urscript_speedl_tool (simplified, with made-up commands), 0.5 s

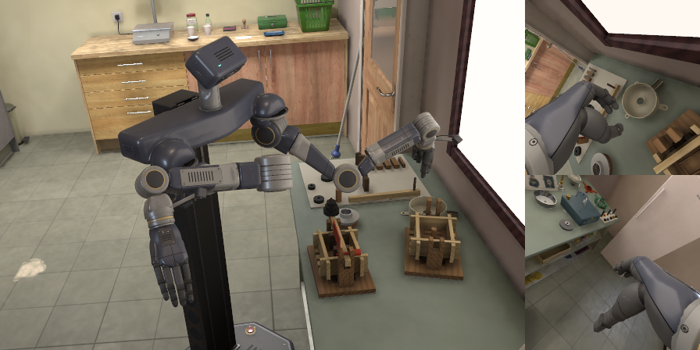R -235 757 912, 0 100 0, 34 0 -94, 96, tips 15 -12 123, 21 106 124, 4 106 125, -13 107 122, -28 104 102. L 516 898 1615, -10 99 -5, -39 -8 -92, 27, tips 15 -26 125, 24 -67 126, 6 -67 125, -10 -40 66, -22 -39 59. Base. Camera 1908, -3 48 88, 100 7 0

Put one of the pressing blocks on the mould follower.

right: speedl(in_tool([0.001, 0.000, 0.000, 0.00, 0.00, 0.00]), a=5)
right: rq_move(0)
right: set_thumb([0.000, 0.000, 0.000])
right: set_index([0.000, 0.000, 0.000])
right: set_middle([0.000, 0.000, 0.000])
right: set_ring([0.000, 0.000, 0.000])
right: set_little([0.000, 0.000, 0.000])
left: speedl(in_tool([-0.117, -0.206, 0.011, -0.05, -0.02, 0.22]), a=5)
left: rq_move(182)
left: set_thumb([0.000, 0.000, 0.000])
left: set_index([0.000, 0.000, 0.000])
left: set_middle([0.000, 0.000, 0.000])
left: set_ring([0.000, 0.000, 0.000])
left: set_little([0.000, 0.000, 0.000])
set_base([0.000, 0.000, 0.000])
